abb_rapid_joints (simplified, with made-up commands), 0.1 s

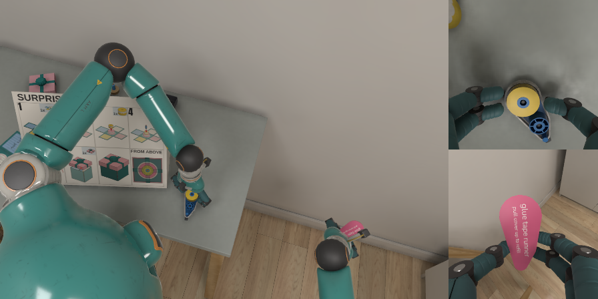R joints 62 73 -47 107 -126 63 -21, 597 -300 102, 63 4 -77, -20 -96 -21, 27, tips 0 -23 145, 12 24 146, -12 18 146. L joints 115 48 -114 118 -90 52 7, 384 97 10, 3 -1 -100, 13 -99 1, 47, tips 0 33 129, 12 -31 131, -12 -31 131. Torso joints 467. Base. Camera 70 -284 1077, 40 35 -85, 74 -66 8
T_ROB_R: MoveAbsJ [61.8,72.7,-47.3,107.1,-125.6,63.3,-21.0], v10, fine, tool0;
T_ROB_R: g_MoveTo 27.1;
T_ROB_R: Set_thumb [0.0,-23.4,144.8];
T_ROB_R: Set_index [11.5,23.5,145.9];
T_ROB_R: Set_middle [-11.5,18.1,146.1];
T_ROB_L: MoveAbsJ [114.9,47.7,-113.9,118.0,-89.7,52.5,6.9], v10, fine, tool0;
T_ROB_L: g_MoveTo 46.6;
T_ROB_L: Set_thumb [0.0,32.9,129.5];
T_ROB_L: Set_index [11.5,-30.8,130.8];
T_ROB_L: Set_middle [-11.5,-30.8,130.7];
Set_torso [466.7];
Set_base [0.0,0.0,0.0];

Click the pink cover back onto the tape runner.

T_ROB_R: MoveAbsJ [61.7,72.7,-47.3,107.2,-125.6,63.3,-21.0], v10, fine, tool0;
T_ROB_R: g_MoveTo 12.5;
T_ROB_R: Set_thumb [0.0,9.0,129.6];
T_ROB_R: Set_index [11.5,-6.1,132.3];
T_ROB_R: Set_middle [-11.5,-8.4,133.4];
T_ROB_L: MoveAbsJ [116.6,49.5,-112.8,119.0,-87.7,53.8,5.7], v80, fine, tool0;
T_ROB_L: g_MoveTo 45.9;
T_ROB_L: Set_thumb [0.0,31.9,129.5];
T_ROB_L: Set_index [11.5,-31.3,130.8];
T_ROB_L: Set_middle [-11.5,-31.3,130.6];
Set_base [-0.1,-0.3,0.0];
